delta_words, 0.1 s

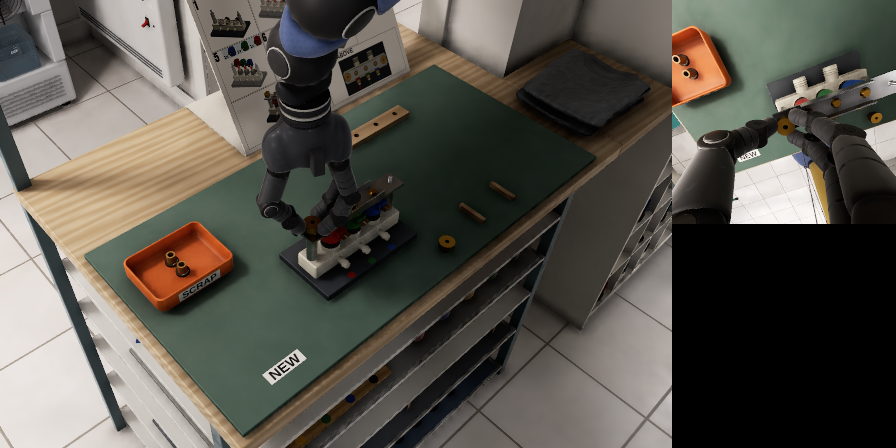R -11 658 642, 4 100 1, 94 -4 33, 11, tips 0 -19 176, 15 15 177, -15 15 178. Base. Camera 785, 3 72 69, 100 -4 0

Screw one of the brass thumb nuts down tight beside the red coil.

R away 1 cw 26 close 11t500517492i500487495m500486494 B500500500
